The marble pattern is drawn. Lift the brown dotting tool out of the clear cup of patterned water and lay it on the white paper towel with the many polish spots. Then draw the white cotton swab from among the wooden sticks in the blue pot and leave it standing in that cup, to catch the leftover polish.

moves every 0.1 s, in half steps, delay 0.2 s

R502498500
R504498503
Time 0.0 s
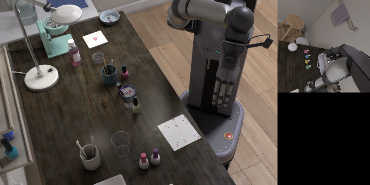C550 R555691403500600500462500408080t513490603i518589604m503590605r489590602e533678486

Ri501500500r500491501
Rm501500500r500464495
R498500500i502500500m502500500r502446473
Rr502456456
Rr502480460
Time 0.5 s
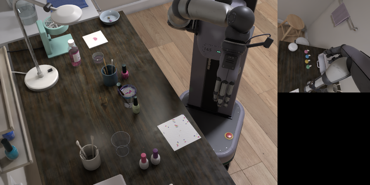C550 R556691403500600500462500408080t513490603i519589604m504590605r489566601e534678486

hold
hold
R500498502t500501500i500499500m500499500r500500497
R493500507500504500500t500509501i500488501m500491500r500500499
R482502515502508500500t500512501i500485501m500488500
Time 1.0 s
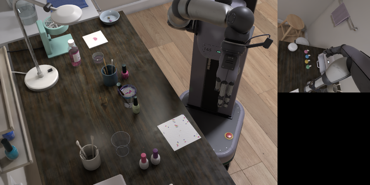C550 R556691403500600500462500408080t513489603i520589604m505590605r491534557e533678486

R459506528504516499500t500515501i500487500m500488500
R439512543507522497500t500513500i500489500m500488500
R419520557509532497500t500513500i500488500m500488500
R405530567509538497500t500513500i500488500m500488500
R399538570510540498500t500512500i500489500m500488500
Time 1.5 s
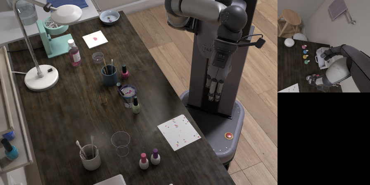C550 R549693407501600502453503412052t513507605i520570605m505573605r491534556e527676489

R398542572511540496500t500509500i500495500m500490500
R399546570511542496500t500503500i500496500m500495500
R399550570511542496500t500499500i500499500m500499500
R397554569513544496500t500505499i500496499m500497499r500500499
R397556569513544496500t500502500i500499500m500498500r501500500
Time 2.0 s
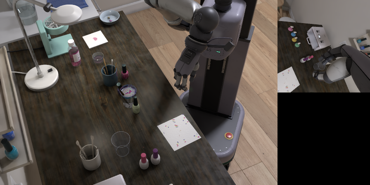C550 R528701422505600508430510429026t513520605i520558605m505559605r491534556e510674500

R399558570513542496500t500505499i500498499m500497499r500500499
R403558568510542498500t500499500i500501500m500500501r500500501
R403560568510542498500r499500500
R403562566510542498500r500500501
R403566566513542496500
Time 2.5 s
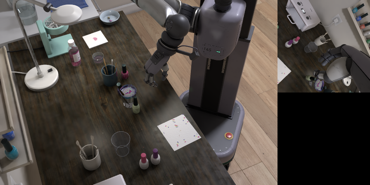C550 R507713436512598513413517454021t513523604i520556605m505557605r492534555e496676510

R405568567513542496500m500500499
R407568567511542496500
R409570565510542498500r500500499
R414572564510542498500
R416576564512542498500
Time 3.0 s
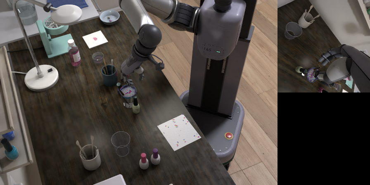C550 R487726450519597516404522483023t513521604i520557605m505557605r492534556e485682520

R426576560510538498500
R438572551509534497500
R458560538507526497500
R474544526506520499500
R488526514
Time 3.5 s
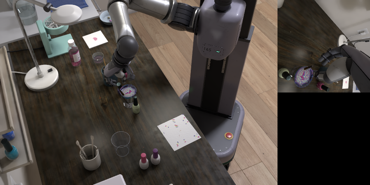C550 R471742462526595516404525511023t513521604i520557605m505557605r492534555e477691527

hold
hold
hold
hold
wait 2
R504496501
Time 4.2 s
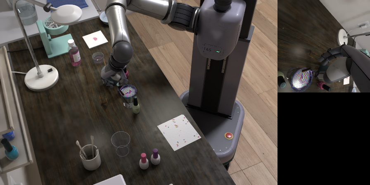C550 R469746464528595517405525518023t513521604i520557605m505557605r492534555e475693528

hold
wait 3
R506506501
R508518501
R514536504
R517552507
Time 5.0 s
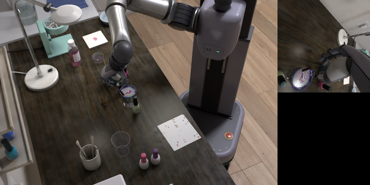C550 R469747464528595517405525518023t513521604i520557605m505557605r492534555e475693528

R521556509
R519554509
R515540508
R509526505
R506514503
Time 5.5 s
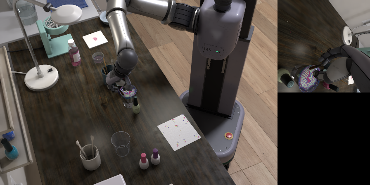C550 R472757466528595517405525518023t513521604i520557605m505557605r492534555e474696528

hold
hold
Rt500504500i500497500m500496500
hold
Rt500504500i500496500m500496500
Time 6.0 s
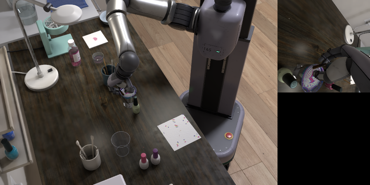C550 R473759466528595517405525518023t513521604i520557605m505557605r492534555e473697528

Rt500504500i500496500m500496500
Rm500496500
Rt500503500i500496500m500496500
Rt500504500i500496500m500496500
Ri500496500m500497500
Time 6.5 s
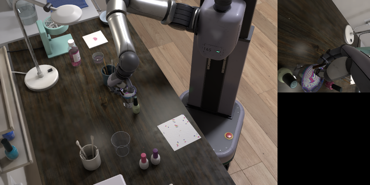C550 R473759466528595517405525518011t513527604i520551605m505550605r492534555e473697528

Rt499500500i500501500m500499500
Rt500504498i500498499m500498499r500500499
Rt500502500i500499500m500499500r500500501
Rt500503500m500499500r500501500
Rt500503499m500499499r500500498
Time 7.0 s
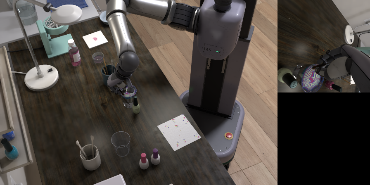C550 R473759466528595517405525518003t513531604i520548605m505547605r492534555e473697528

R502490498i499498499
R498480498t501504499i499497499m500498499r500500498
R491454493m500498500r500500498
R483430489r500500498
R476406484r500500498
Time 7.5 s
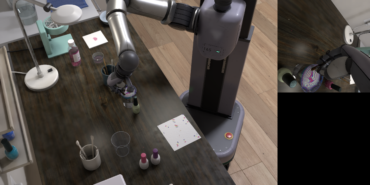C550 R473758466528595517405525518001t513533604i520547605m505546604r492534553e474696528

R474396482t500503499r500501498
R476408484i500497499
R483430489
R491458495500500500500
hold
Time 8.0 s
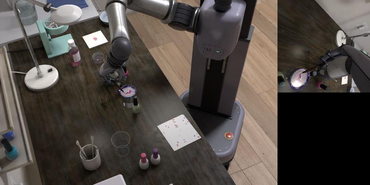C550 R468740463528595517405525518000t513533604i520547605m505545604r492535550e476691528

hold
hold
hold
R509494495496500501500
R518488491491502505500
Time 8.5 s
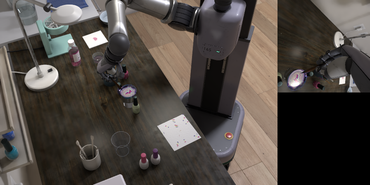C550 R467736462528595517405525518000t512533604i520547605m505545604r492535550e477690527

R533478481485504508500
R551472471478506511500
R570466464469510516500
R585464458463510519500
R597470458459512520500
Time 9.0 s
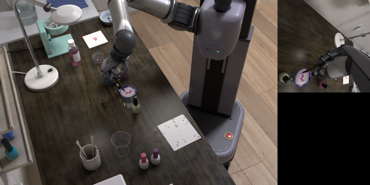C550 R472733459524597507404522518000t512533604i520547605m505545604r492535550e478688527

R603478459457512520500
R607488461457512518500
R609498464459512518500
R606510467459510518500
R604522469459510518500
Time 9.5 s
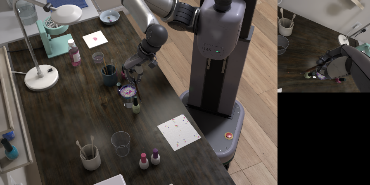C550 R491729449509597478403514521000t512533604i520547605m505545604r492535550e484682525

R601536475459510518500
R599546476459512518500
R592560479459512518500
R586570483459512518500
R577582485459512520500
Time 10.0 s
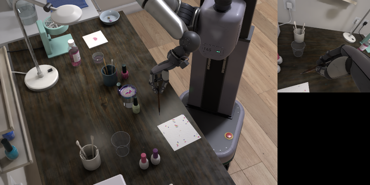C550 R511734442494587451404508525000t512533604i520547605m505545604r492535550e494675517

R569588488459512520500
R556596490459510518500
R545600495459510518500
R535604497459510518500
R527606498461512518500
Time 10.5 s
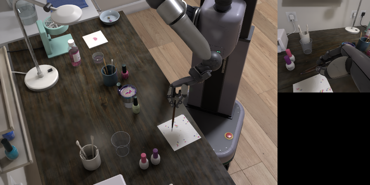C550 R525751439478567429405502532000t512533604i520547605m505545604r492535550e512674498

R520598501465510515500
R516584504472508512500
R511566508481504507500
R509550509
R506536511
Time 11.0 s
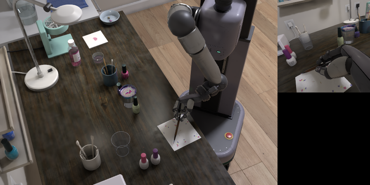C550 R529770438466545418408500538000t512533604i520547605m505545604r492535550e530689478

R505528509
R503520507e500522490
R501514504500500500500t502503499i499497499e491520491
Re489514494
hold
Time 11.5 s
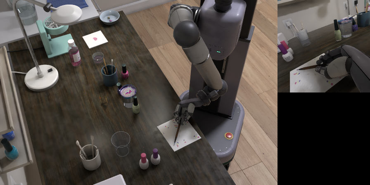C550 R530778440465542416408500539000t512533604i520547605m505545605r492535550e534696474

R502500502
hold
Rt500503499
Rt500502499i499498499
hold
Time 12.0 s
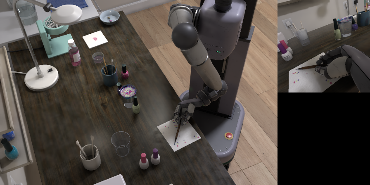C550 R530778440465542416408500539000t513533604i520547605m505545604r492535550e533698473

Rr500500501
R500500502
hold
hold
R500500500
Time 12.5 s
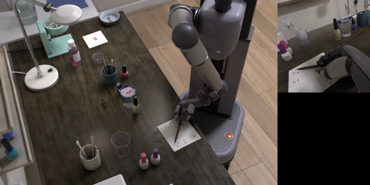C550 R530778440465542416408500539001t513532604i519547605m505545604r492535551e533698473

hold
hold
Rt500501500i500499500
Rt500499500i500499500
Rt500498500i500502500m500502500
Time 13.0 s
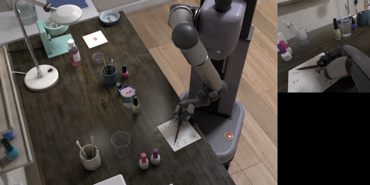C550 R530778440465542416408500539001t513532604i519547605m505545604r492535551e533698473

Rt500497500i500503500m500503500
Rt500496500i500505500m500505500
Rt500496500i500505500m500507500r500500501
Rt500496500m500506500r500499503
Rt500497501m500505501r500499503
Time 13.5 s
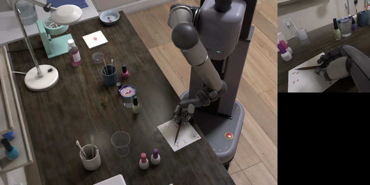C550 R530778440465542416408500539008t513529604i520551605m505548604r492535551e533698473

Rr500499503
Ri500501501
R501498504t500499500
R504496511r500500501
R511490524
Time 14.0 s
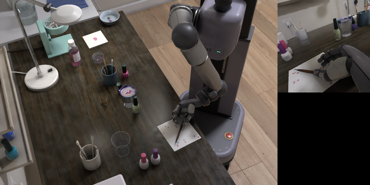C550 R530778440465542416408500539017t512525605i520554605m505554605r492534555e533698473

R518482541502500498500
R521470550509500497500
R523456552515500494500
R516450541517500492500
R512454526517500494500
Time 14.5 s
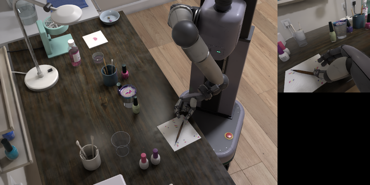C550 R533775447466545417408500538017t512524604i520554606m505554605r492534555e533696474

R506468513513500496500
R503482507
R502492502
hold
hold
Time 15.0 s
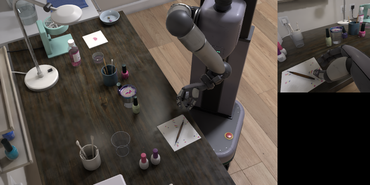C550 R534768451468554422408500538017t512524604i520554606m505554605r492534555e528689478

hold
R500496500
R500488500e498488500
R502474500e498474500
R502460500e500460500
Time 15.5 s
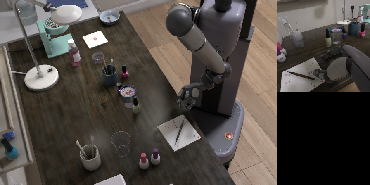C550 R534768451467554422408500538017t512524604i520554606m505554605r492534555e528688479

R502446500e497448504
R502438500e495442505
R500440500e497442504
R500440500e497442504
R500446500e500446500
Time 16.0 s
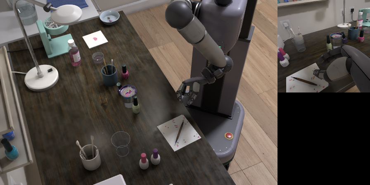C550 R535759451467554422408500539017t512524604i520554606m505554605r492534555e527681479

R502446500e500446500
R502446500e500446500
R502448500e500448500
R502450500e500450500
R500450500e498450500
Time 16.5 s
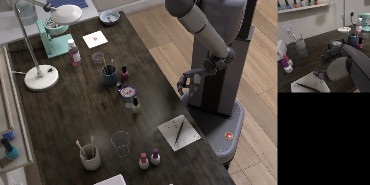C550 R534747451467554422408500538017t512524604i520554606m505554605r492534555e527669480

R500448500e500448500
R500446500e500446500
R502446500e500446500
R502450500e500450498
R502450500e500450498
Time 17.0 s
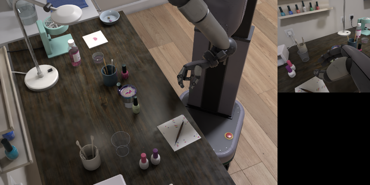C550 R534737451467554422408500538017t512524604i520554606m505554605r492534555e527659480

R500454500e503452496
R500462500e505458493
hold
hold
hold
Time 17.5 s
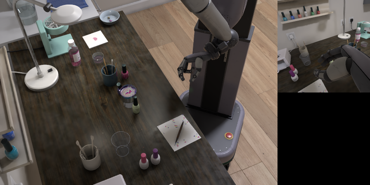C550 R534728451467554422408500538017t512524604i520554606m505554605r492534555e528649479

hold
hold
Rt500498501i500504501m500499499
Rt500488502i499514502m499490491
Rt500476501i496525500m499482476
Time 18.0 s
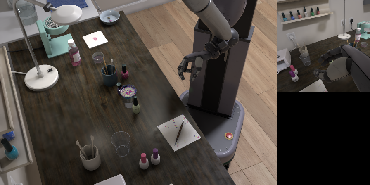C550 R534727451467554422408500538017t512524604i520554606m505554605r492534555e528647479

Rt500470498i496528497m500485468
Rt500476497i495521496m501493472
Ri496511497m501498483
hold
Rm500500495
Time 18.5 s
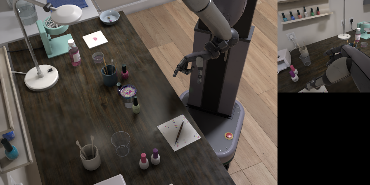C550 R534727451467554422408500538056t512493604i515587604m505536570r492534555e528647479

Ri500501500
Rm500501497
hold
Rt501502501i500497501
R496498501500502498500t500510501i499489501
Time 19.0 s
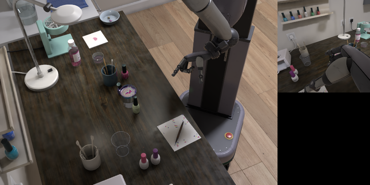C550 R534727451467554422408500538060t512490603i513589604m505537563r492534555e528647479

R486498500501506496500t500511501i499489501
R468500499499514492500t500511500i500487500
R447500500500522490500t500507500i500487500
R431502504500530486500t500505499i500487500
R420504510500536484500t500504498i500487500
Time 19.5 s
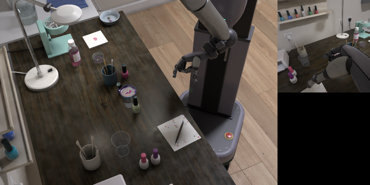C550 R531727451465554424410502543041t513502606i512575605m505537562r492534555e526647479

R416506522501540482500t500509499i500488500
R414508532499542480500t500510500i500490500
R415510542499542480500t500511500i500495500
R418512548499544480500t500511500i500497500
R423514555501544480500i500499500
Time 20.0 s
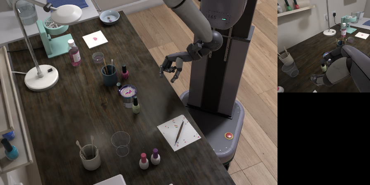C550 R514729455454560434425513564021t513513604i512557605m505537562r492534555e512646485

R426516560501544480500t500502500i501494499m500500499r500500499
R432516565501542480500t500500501i500499500m500500501r501500500
R433518569501542480500t500501500i500499500r500500501
R439518572501542480500t500506499i500496499m500500499r500500499
R441518570501542482500t500503499i500501500m500501500r499500500
